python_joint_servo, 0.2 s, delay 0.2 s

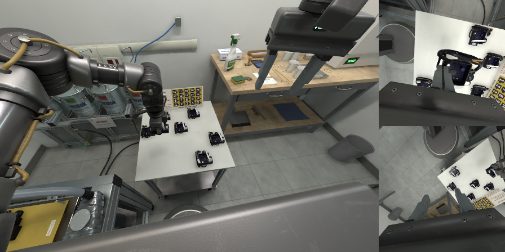R joints 161 36 -112 127 -74 58 -157, 331 -239 1307, 0 0 -100, 42 91 0, 62. L joints 104 4 -116 92 -69 12 83, 521 73 962, 1 8 -100, 100 -7 1, 2. Torso joints 776. Base. Head -9 51. Camera 126 -13 1466, 62 -10 -78, -17 -99 0
right.servo_j([2.813, 0.621, -1.959, 2.210, -1.287, 1.017, -2.742])
right.gripper.move(0.062)
left.servo_j([1.809, 0.068, -2.031, 1.612, -1.196, 0.203, 1.450])
left.gripper.move(0.002)
torso.move(0.776)
base.move(0.000, 0.000, 0.000)
head.move(-0.166, 0.895)

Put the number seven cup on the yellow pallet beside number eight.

right.servo_j([2.813, 0.621, -1.958, 2.212, -1.285, 1.016, -2.739])
left.servo_j([2.068, 0.116, -1.953, 1.923, -1.189, 0.342, 1.389])
left.gripper.move(0.000)
head.move(-0.168, 0.894)
